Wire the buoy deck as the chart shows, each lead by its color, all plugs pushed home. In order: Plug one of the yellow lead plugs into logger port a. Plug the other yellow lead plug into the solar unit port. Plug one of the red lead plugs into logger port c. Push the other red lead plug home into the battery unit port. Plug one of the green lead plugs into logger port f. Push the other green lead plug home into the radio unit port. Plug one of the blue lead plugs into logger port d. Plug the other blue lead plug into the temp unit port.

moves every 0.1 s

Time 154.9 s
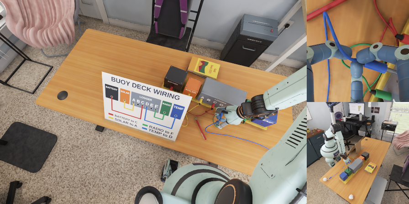C566 R585691306471596506558512581008t500482633i508502628m491503628e592545291 E517566

R494511503
R496510504
R497509504
R500506505500500499500
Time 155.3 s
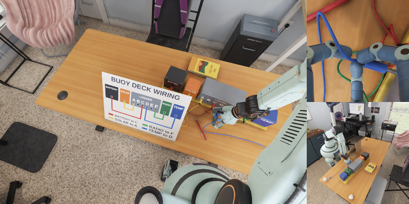C566 R583696308471596506558512581008t500482633i508502628m491503628e592549294 E517566

R502503506
R502501507
R503500507
R504499507
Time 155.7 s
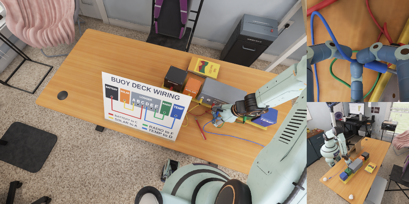C566 R584696311472596506558512581008t500482633i508502628m491503628e592551295 E517566

R503499507
R502500505
hold
hold
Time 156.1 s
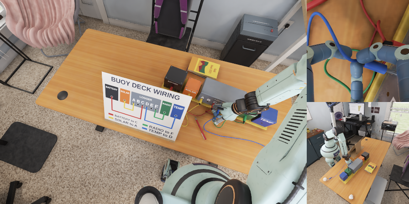C566 R585696313472596506558512581007t500482633i508502628m491503628e592551295 E517566

hold
R501499502504500498500
R501499504507500496500
R502499505508499494500
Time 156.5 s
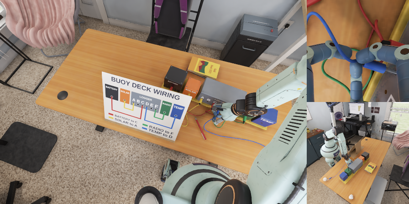C566 R585696314476596512558504581007t500482633i508501627m491502627e591550295 E517566

R503499506508499494500
R503499507508500494500
R504499507508500494500
R504499508508500495500
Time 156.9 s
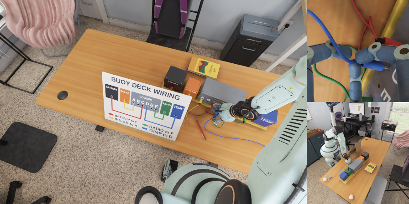C566 R587696316484596523557490582007t500482633i508500627m491501627e590549295 E517566

R504499508507500496500
R505499509m517501490
R506499512
R506499515
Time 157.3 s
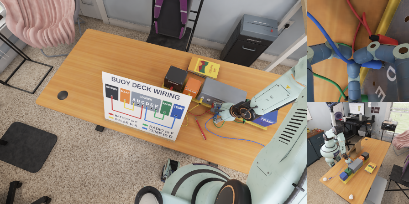C566 R588696318486595527557486581007t500482633i508498626m491498626e591549295 E517566

R506500515
R504500510
R503499507
hold
hold
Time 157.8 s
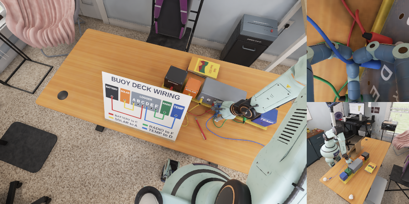C566 R589696320486595527557485581008t500482633i508497625m491497626e591549296 E517566

R501500503
R499500499
R498500496
R497500494
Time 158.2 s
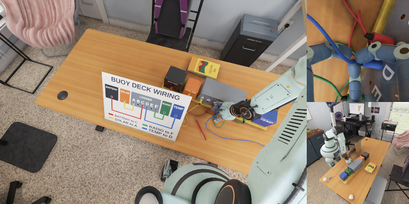C566 R588696318486595527557485581007t500482633i508500627m491500627e590549295 E517566

R497500495
hold
hold
hold
Ri509506505m491506505
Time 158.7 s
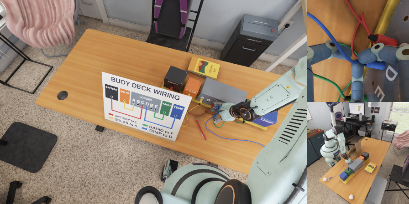C566 R588696317486595527557485581008t500482633i508504628m492504628e590549295 E517566

Ri510507506m489507506
Ri511508506m488508506
R500499501i505503503m495503503
R501493498i500499500m501500500
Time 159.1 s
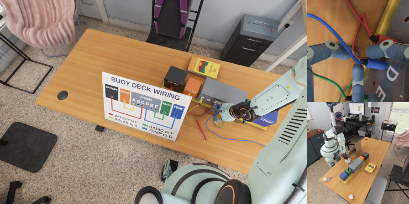C566 R587696317486595527557485581025t500482633i518511634m481511634e590549295 E517566

R502486494i498498499m503498499
R507480489499500500500i498498499
R514476485498502501500i498499499
R523473481497504501500
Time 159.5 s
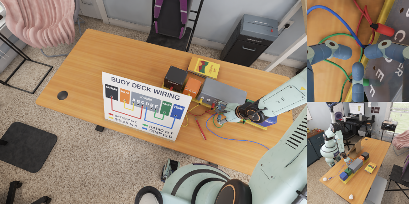C566 R591687313486595526558486580021t500482633i516509633m484509633e591541288 E517566

R530472477496505501500
R535473475495508501500
R538475475494510501500
R541477474494512501500
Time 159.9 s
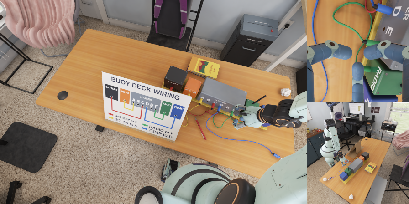C566 R605675302488597522567492574020t500482633i516509633m484509633e594531275 E517566

R542481474494514500500
R544485474494518500500
R544488473493520499500
R544492472493522499500
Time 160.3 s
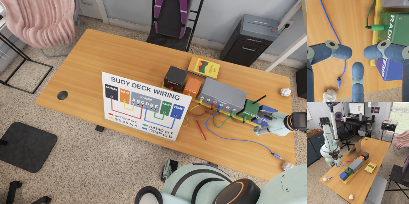C566 R624668291492598517583497556020t500482633i516509633m484509633e598526264 E517566

R545495471492525499500
R543500470492528500500
R541504469492530500500
R538508468492531500500
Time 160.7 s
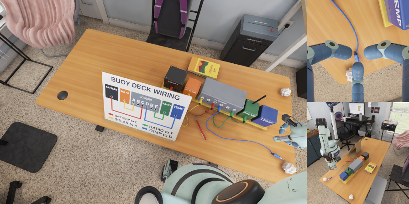C566 R643668277497600508598501518020t500482633i516509633m484509633e605528258 E517566

R535511467492532501500
R529513468492530502500
R524514469493528502500
R517514474495524501500
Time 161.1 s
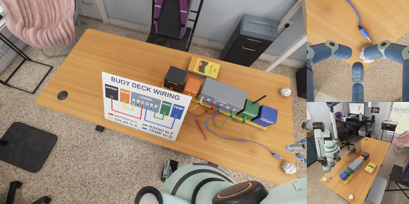C566 R655673263496600499596504473020t500482633i516509633m484509633e614535254 E517566

R512512480496520501500
R506507489497511501500
hold
hold
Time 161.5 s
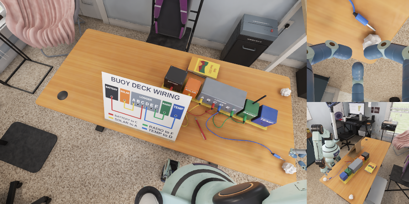C566 R658676257493600496590504456020t500482633i516509633m484509633e618539252 E517566

hold
R496511507501503500500
R491523513502506501500
R489531515502506501500
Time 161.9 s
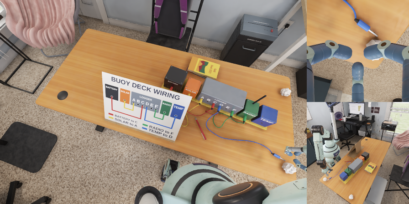C566 R656681260493600497588505452020t500482633i516509633m484509633e620542254 E517566

R490535514501506501500
R492535511501504501500
R494534507501503500500
R496529504
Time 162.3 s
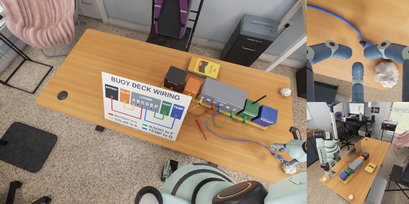C566 R653696265491600499584507446020t500482633i516509633m484509633e625553259 E517566

R498525503501501500500
R499519501
R500513500
R500507500
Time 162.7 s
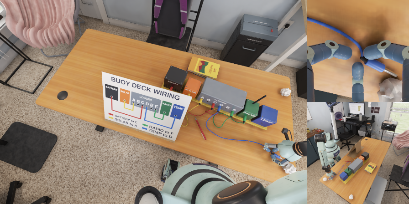C566 R652705265491600499583507445020t500482633i516509633m484509633e628560260 E517566

hold
hold
hold
Ri492495502m508495502
Ri487493491m513493492
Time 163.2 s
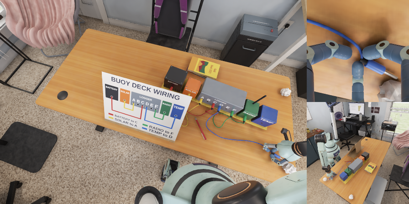C566 R652705265491600500584507445015t500482633i512507634m487507634e629561260 E517566

Ri486492489m514492489
Ri487493488m514493488
Ri486496488m514495488
Ri485499488m515497488
